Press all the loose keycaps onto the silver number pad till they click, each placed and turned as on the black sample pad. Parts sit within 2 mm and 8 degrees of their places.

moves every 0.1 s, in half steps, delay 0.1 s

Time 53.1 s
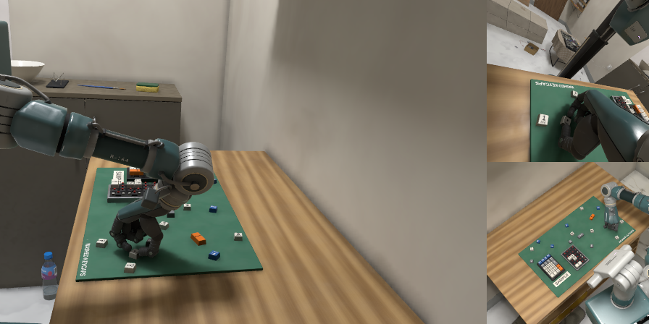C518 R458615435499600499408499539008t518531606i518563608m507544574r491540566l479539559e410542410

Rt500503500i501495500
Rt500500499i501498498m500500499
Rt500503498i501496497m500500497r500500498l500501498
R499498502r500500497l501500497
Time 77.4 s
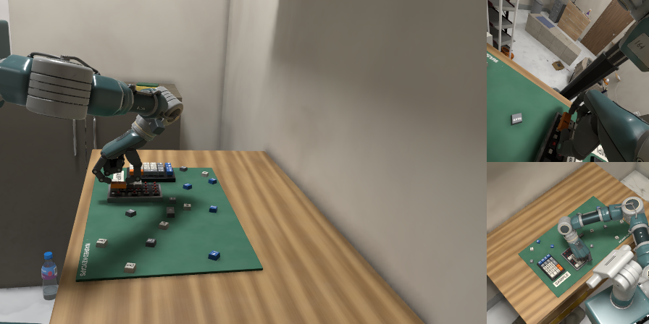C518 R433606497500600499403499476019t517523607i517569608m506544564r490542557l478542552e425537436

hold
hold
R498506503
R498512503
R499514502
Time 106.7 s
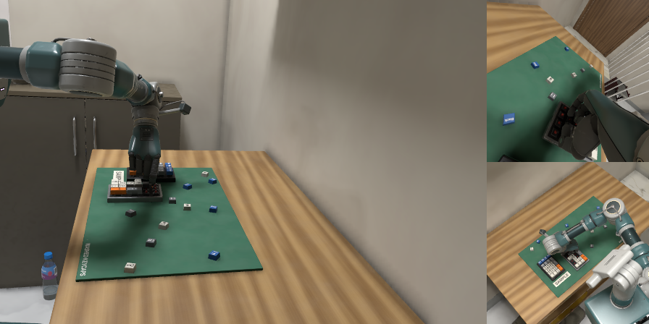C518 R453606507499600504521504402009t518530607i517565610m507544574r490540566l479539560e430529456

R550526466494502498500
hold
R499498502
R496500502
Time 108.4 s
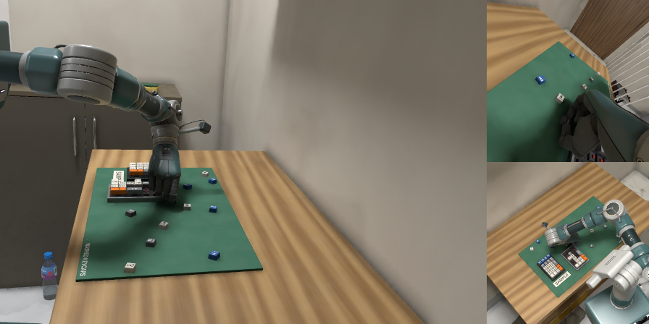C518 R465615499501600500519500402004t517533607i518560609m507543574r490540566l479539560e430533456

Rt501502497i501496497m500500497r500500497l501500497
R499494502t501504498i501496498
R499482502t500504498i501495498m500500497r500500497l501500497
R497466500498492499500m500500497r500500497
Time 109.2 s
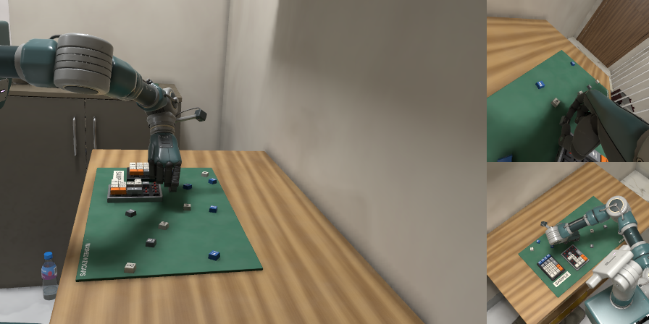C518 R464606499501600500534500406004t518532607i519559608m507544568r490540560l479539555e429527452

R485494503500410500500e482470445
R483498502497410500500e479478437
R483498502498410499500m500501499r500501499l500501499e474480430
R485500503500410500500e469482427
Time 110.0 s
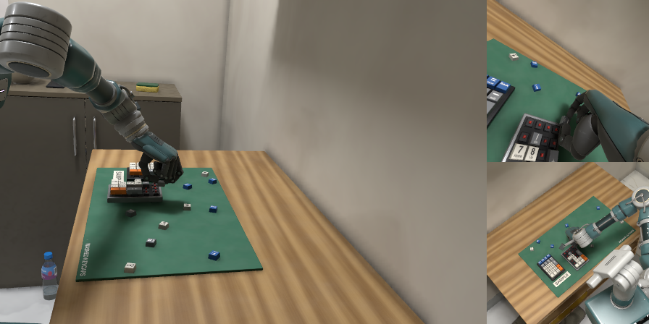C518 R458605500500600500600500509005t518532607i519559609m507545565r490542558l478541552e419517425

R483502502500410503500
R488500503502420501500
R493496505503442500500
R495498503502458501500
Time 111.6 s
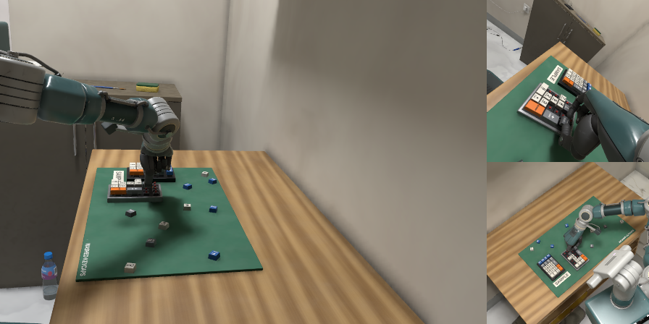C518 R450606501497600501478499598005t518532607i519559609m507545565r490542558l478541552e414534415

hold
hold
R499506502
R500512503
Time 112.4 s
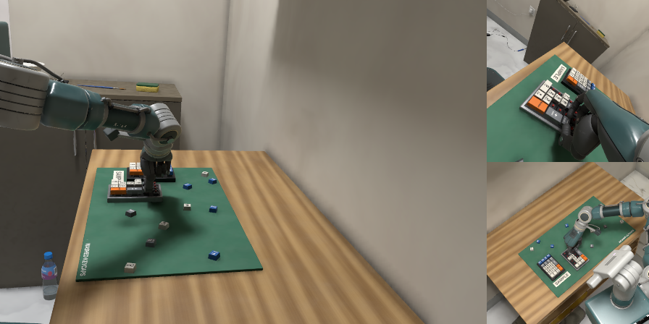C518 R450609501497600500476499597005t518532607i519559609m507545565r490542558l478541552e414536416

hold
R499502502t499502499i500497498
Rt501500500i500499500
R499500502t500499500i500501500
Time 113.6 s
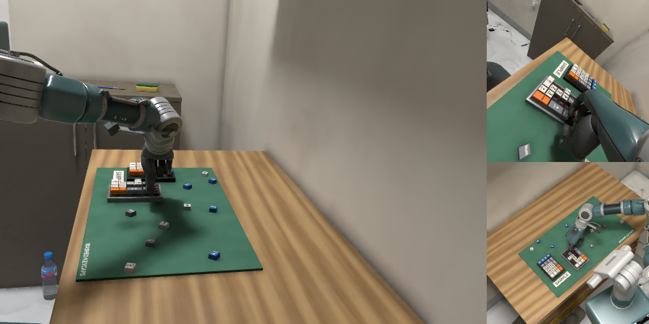C518 R452607496499600493476506597009t517530607i518564608m507543571r490539562l478540555e414534415

hold
R498502503r500501501l500500502
R498514503r500501503l501499503e503504505
R499524502e505506507
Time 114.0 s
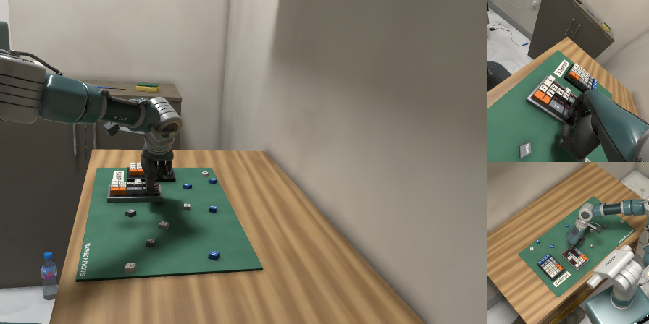C518 R452607496500600493476507597008t517530607i518564608m506543574r490539564l478540558e414534415

R499518502r500501501
R498516499i500501501r500501500
hold
Ri499502503
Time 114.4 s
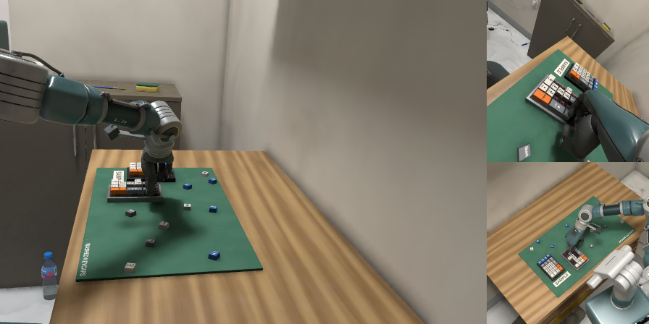C518 R452609497500600494476506597007t517531607i518562605m506543574r491540566l479539560e414534416

R498510496
R498498496i499503504
R500484500496502499500
R509476515498514499500i499503503
R523472536501530498500i500500501
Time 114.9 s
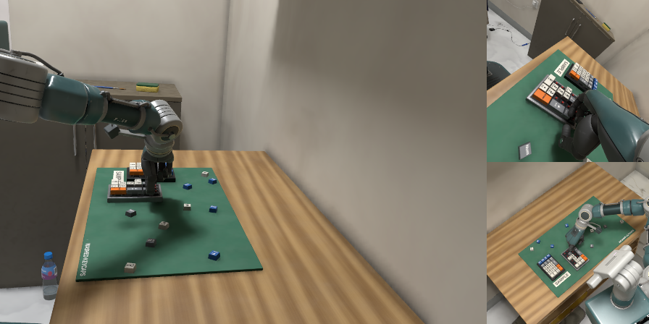C518 R452608496499600493477507597008t517531607i518564609m506543574r491540566l479539560e414533415

R544482563502554497500i500499499e521478532
R561494587505574497500e532464553
R565502592507578498500i500499498e536458570
R560506586507572498500e537444588
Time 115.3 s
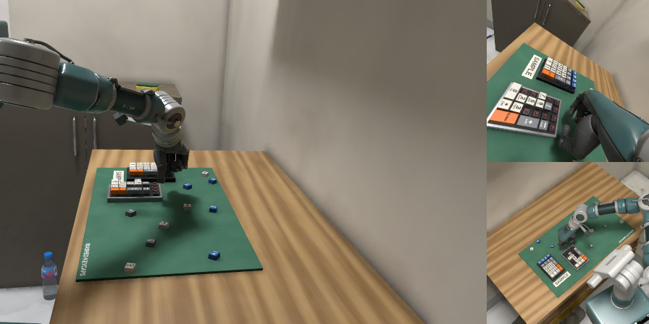C518 R461605508498600495513505599009t517530607i518564609m506543574r491540566l479539560e418528422

R548518569507558498500e531456586
R534534547505542497500e523494561
R517540526504524498500e515524532
R507532511501510498500e509526515
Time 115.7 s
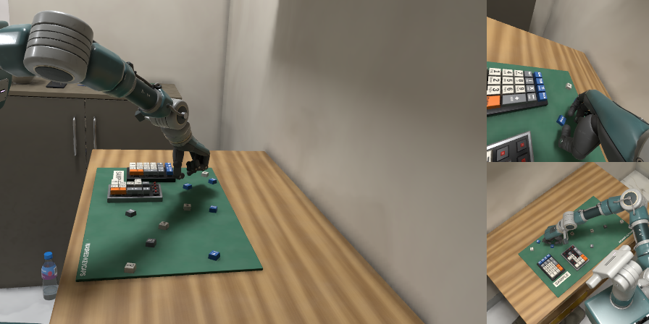C518 R472609523497600500553502585008t517530607i518564608m506543574r491540566l479539560e425521439

R500520503e505516509
R498514503
R496510502
R497506500
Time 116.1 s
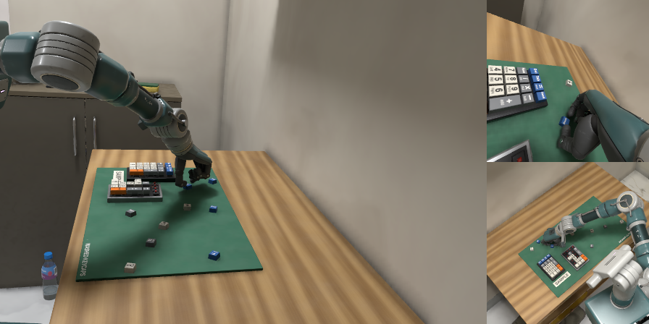C518 R473614524498600501557501582008t517530607i518564608m506543574r491540566l479539560e426524441

hold
hold
hold
Rt500505500i500495500
hold
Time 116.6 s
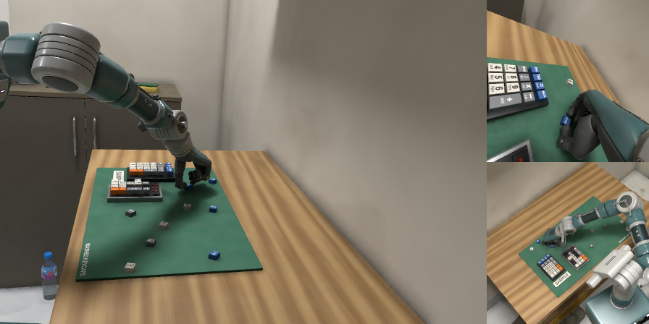C518 R473615524498600501557501582008t517531607i518564608m506543574r491540566l479539560e426524441

hold
Rt500500499i500499500
Ri501497498l500500499
Rt501501498i501495498m500500497r499500497l500500497
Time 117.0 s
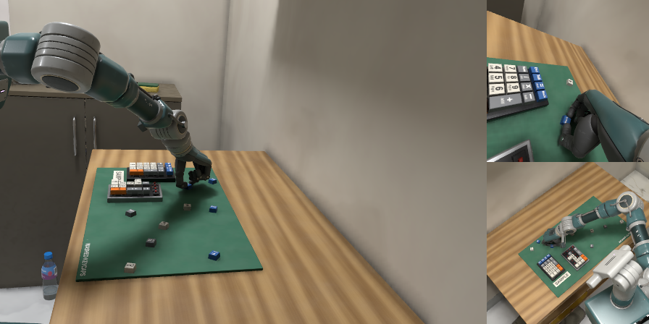C518 R473615524498600501557501582004t517534607i518561608m506543574r491540566l479539560e426524441

R498492503i501496498
R496480502t501504498i501496498m500500497r500500497
R494474498500510500500t500504498m500500497r500500497l501501498
R491474493500522500500m500500497l501501498e494486488
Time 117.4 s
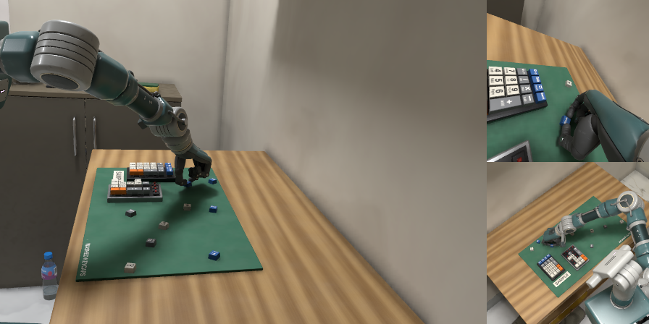C518 R472612524498600501557501582004t518533606i519560608m506543571r490540563l479539557e426523440

R486480489498538499500m500500497r500500497l501501498e493510474
R481488482498556499500m501500497r500500497l500500498e491542460
R481492479500566500500e494552469
R479490475500578500500m500501498r500501498l500501498
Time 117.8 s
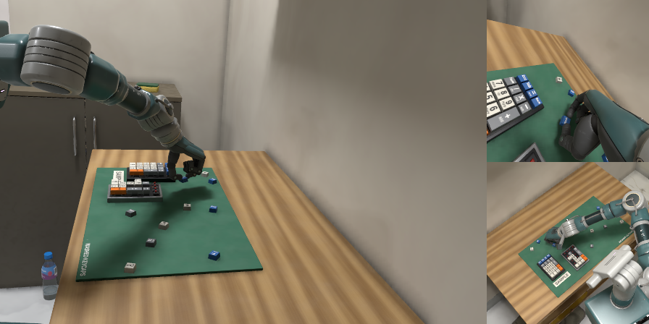C518 R469609521498600500580501559004t518533606i519560608m506543567r490540559l479540554e424525435

R474490472498588499500
R471490472498594499500e512508530
R470490471498596499500m500500499r500501499e514504537
R471490469497596500500e516508544
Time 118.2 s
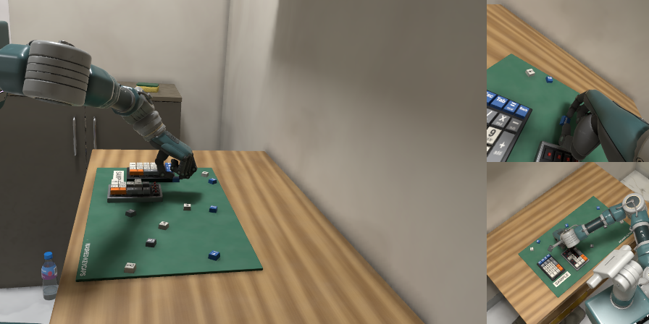C518 R465607514499600501600501499005t518533606i519560608m506544565r490541558l479541553e425530435

R469492468499596502500e514502550
R470492471499596502500e514500550
R468496470498596503500e515514542
R470494471498592503500
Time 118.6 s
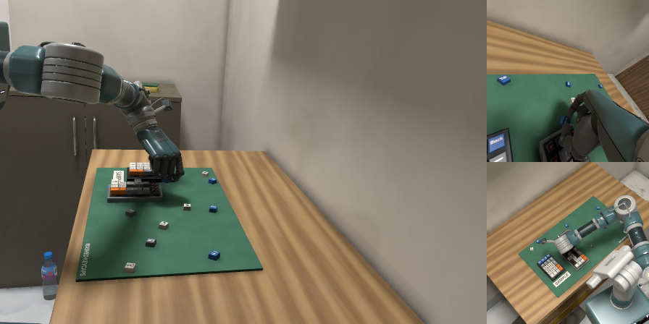C518 R459605507501600501576500434005t518533606i519560608m506544564r490542557l479541552e428531444

R473500473499584502500
R479508481499564502500
R486514489499542502500
R491512495499520502500
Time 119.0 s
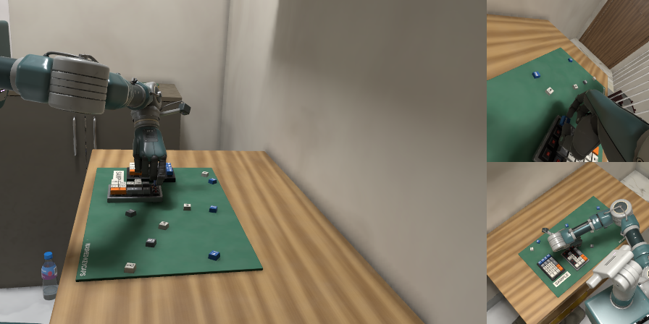C518 R455605502501600501531500405005t518533606i519560608m506544564r490542557l479541552e429537448

hold
hold
hold
R498504503498506499500
R498512503498512499500e503496512
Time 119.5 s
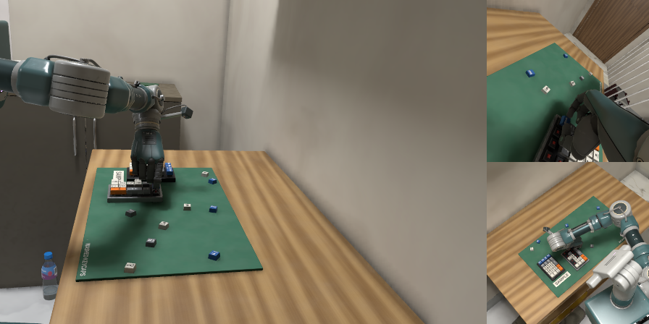C518 R454606501500600500526500403005t518533606i519560608m506544564r490542557l479541552e429539449

R498516503e503492512
R499512502e500492503
R497506500e500498503
Re500500500
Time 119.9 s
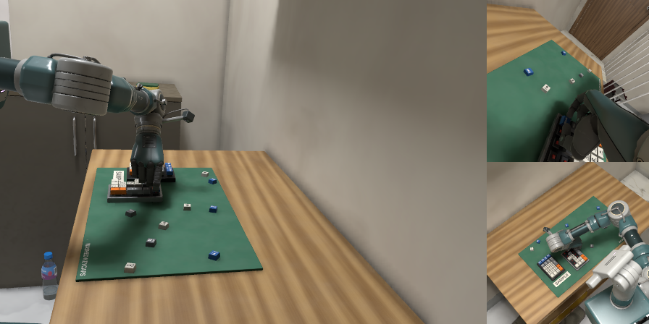C518 R454609501501600499521499402005t518533606i519560608m506544564r490542557l479541552e429538451

hold
hold
R499502502t501503499i500497499e500492500
Rt500501500i500499500e502486507
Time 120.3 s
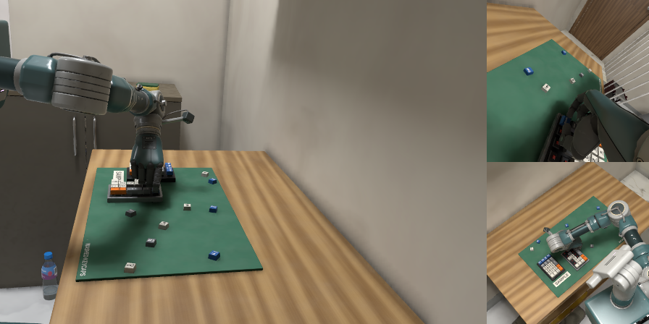C518 R454609501501600500521499402004t518533606i519560608m506544564r490542557l479541552e429538451

R498498503t500499500i500501500
R498494503t500498500e502482504
R498486503t500497500i500502500
R497484508503500500500t500498500i500502500m500500502r500500502l500500502
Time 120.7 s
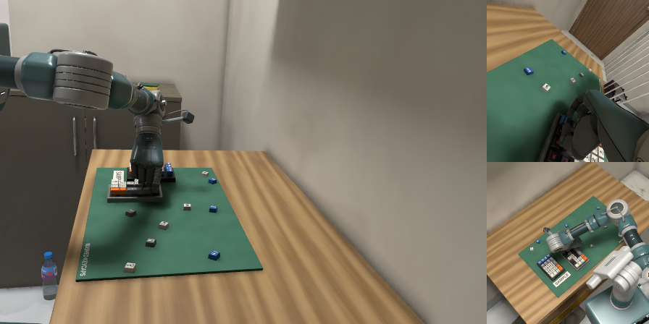C518 R454609501501600500521499402006t518532606i519561608m506544564r490542557l479541552e430534452

R492488519509500502500i499502500m500499506r500498503l500500503
R490494528515500504500m500500506r500499506l500499503
R491498524512500502500m500500506l500500503
Rm500500504r500500504l500500502
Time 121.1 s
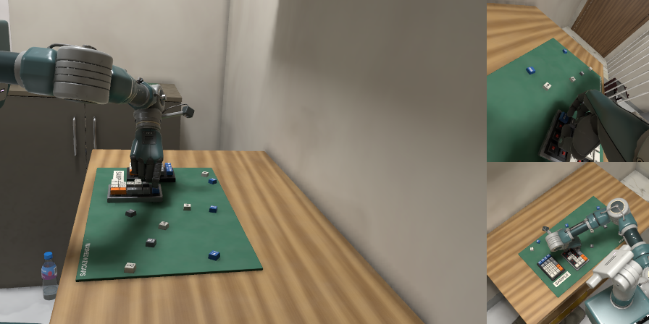C518 R453607505499600505521505402008t518530606i518563608m506543569r490540561l478541555e429533452

Rm500500502l500500502
Rm500500502r500500502
R499502502
R499514502l500499501
R499526502
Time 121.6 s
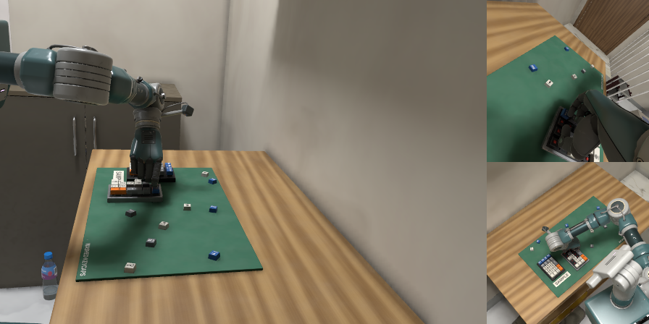C518 R453607506500600507520507402008t518530606i518563608m506543573r490541565l478541558e429534452

R499520502
R496514502500500503500l501500501
hold
R496510505i499502503l501499501
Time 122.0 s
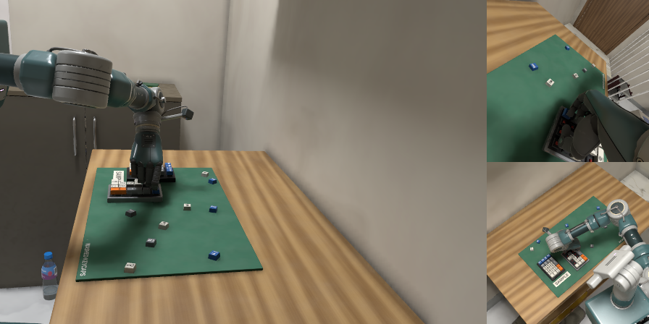C518 R453609506500600507520507402008t518530606i518562605m506543574r490541566l478540559e429535452

R496508505502500501500i499503504
R496496505
R499484502i499503504
R508476493
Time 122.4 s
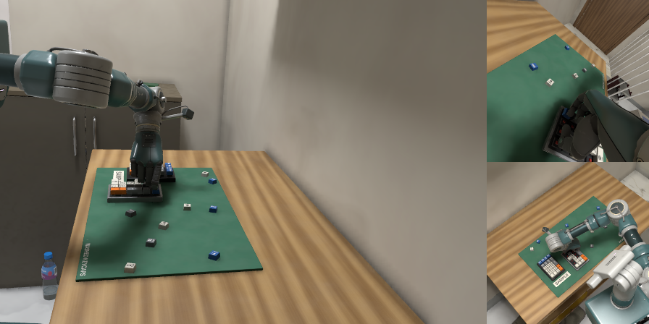C518 R453609506500600507520507402008t518530606i518563608m506543574r490541566l479539560e430535452

R524472483498502499500i500499500e498452499
R548482469496506499500i501498498e499456502
R568492459493508499500e498482499
R574504452493506499500i500499499e502504501
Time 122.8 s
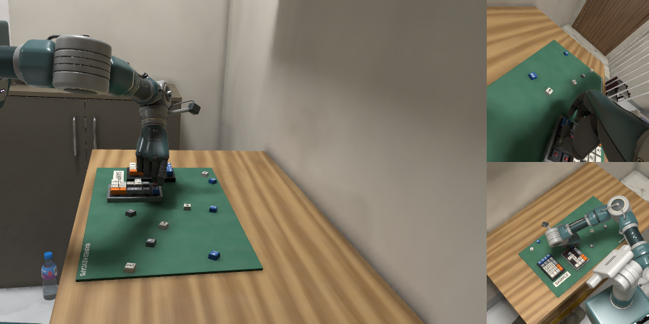C518 R459604502500600506518506402009t518530606i517564609m506544574r490541566l479539560e429528451

R571512452491506498500
R553528465
R531540481497502498500
R512536494497502498500
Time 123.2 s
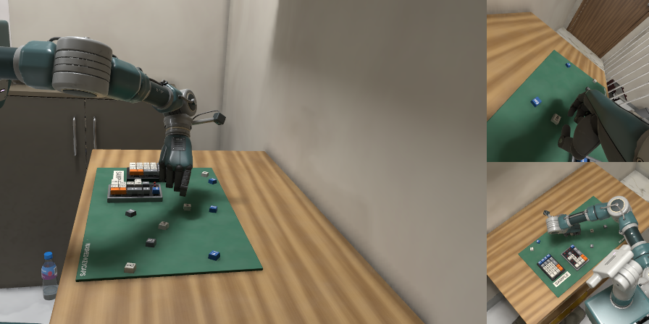C518 R473607492500600501514501401009t518530606i518564608m506544574r490541566l479539560e429530452

R503524500
R499518502
R497514500
hold
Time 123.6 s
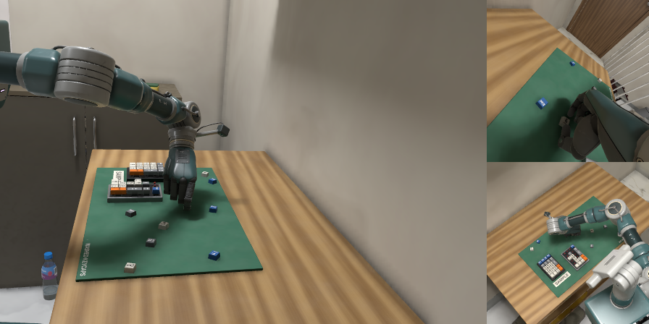C518 R475614491500600500513500401009t518530606i518563608m506544574r490541566l479539560e430534453

R498502503
hold
hold
Rt500502500i501497500
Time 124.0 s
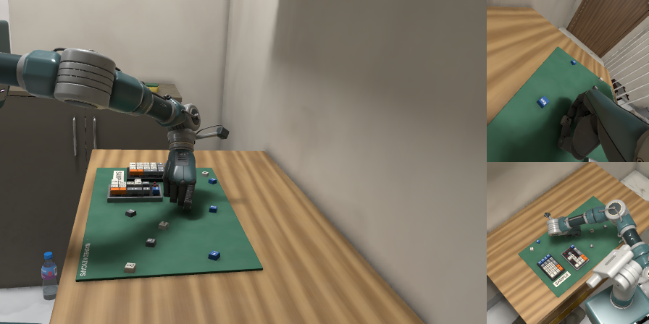C518 R475615492501600500513500401009t518530606i518563608m506544574r490541566l479539560e430535453

Rt500505500i501495500
Ri501495500
Ri500495500
Rt500500499i500498498
Rt500502498i500496497m500500497r500500498l500501498
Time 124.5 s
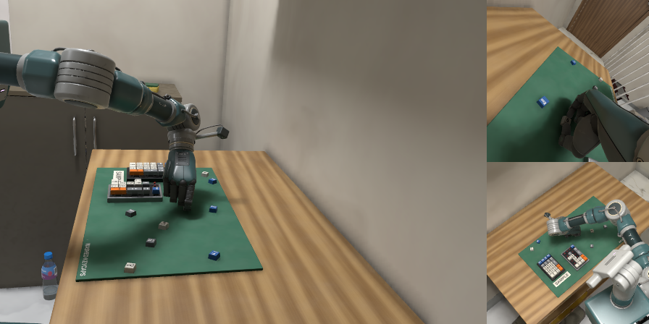C518 R475615492501600500513500401004t518533607i518560609m506544574r490541566l479539560e430535453

R497498500i501496497r500500497l500500497
R497488500t501504498m500500497
R496476502500498500500t500504498m500500497r500500497l500500497
R489472504500488500500m500500497r499500497
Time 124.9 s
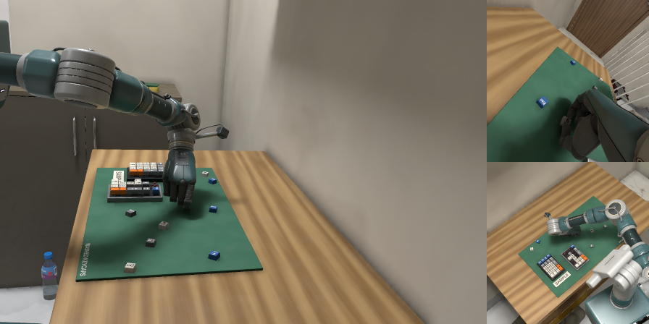C518 R475614491501600500513500401004t518532606i518560608m506544571r491541563l479539557e430534453

R479472507500474500500m500500497l501501498
R463480511500450500500m500500497r500500497l501501498e492464468
R448486517500432500500
R438488520500422500500m500500497r500501498l500501498
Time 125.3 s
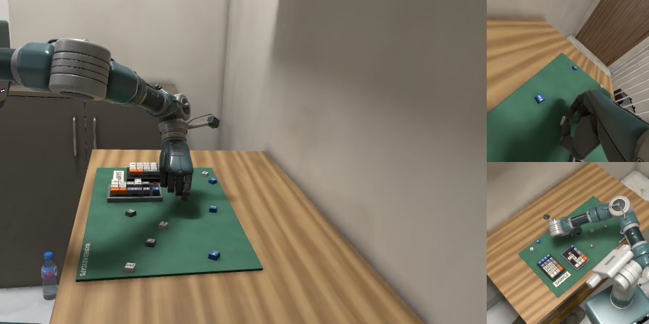C518 R471609493501600500533500406004t518532607i518560608m506544567r490540560l479540554e429529448

R438488520500418500500
R437488519500416500500e480472448
R437488519500416500500m500501499r500501499e477472449
R438488520500418500500e474474446
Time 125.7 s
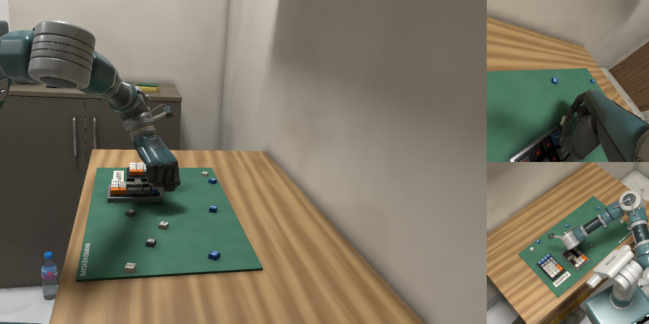C518 R458606496500600501580500441004t518532607i518560608m506544565r490541558l479541553e425522437

R438490520500418500500e471480446
R439492518500422500500e471484446
R444496516502428501500e472490452
R459506513502446501500
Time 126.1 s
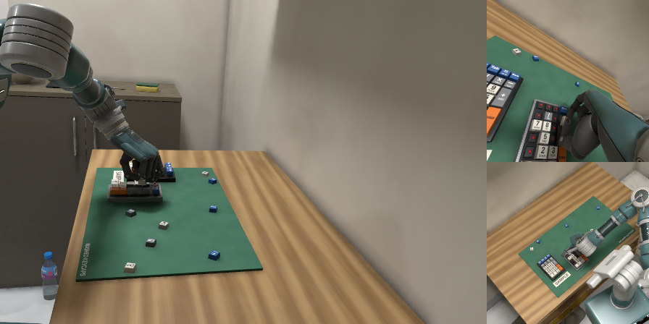C518 R445604500500600501600500497005t518532607i518560608m506545564r490542558l479541552e419517427

R475512509502468501500
R488510506502486501500
R496504502500496500500
R497500500500500500500
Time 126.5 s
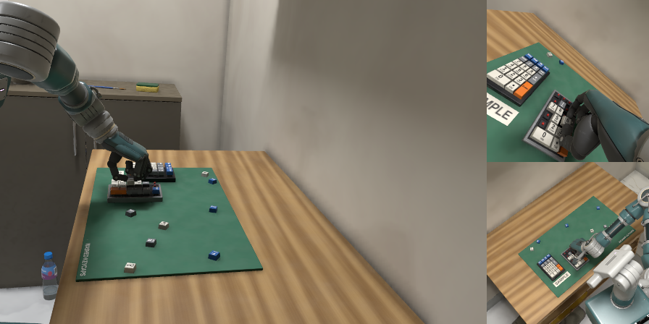C518 R439606502499600501597501525005t518532607i518560608m506545564r490542558l479541552e417518422

R499500502
hold
R499506502500506500500
R499512502500510500500
